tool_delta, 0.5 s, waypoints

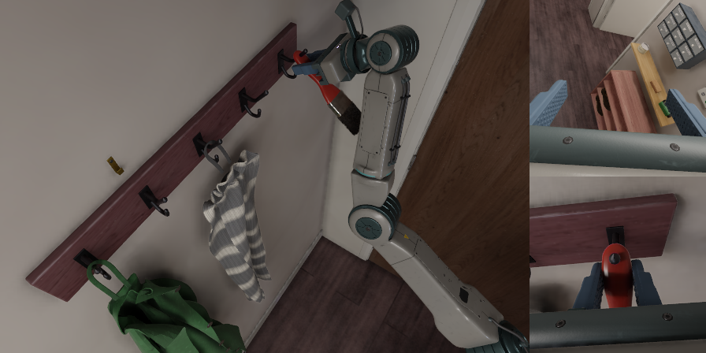R 43 530 630, -69 52 50, 59 1 81, 30. L 269 642 -659, -83 50 -26, -50 -43 76, 110. Camera 2215, -6 84 55, 100 8 0

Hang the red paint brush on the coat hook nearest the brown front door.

R496500509500500500490 L500500500500500500500
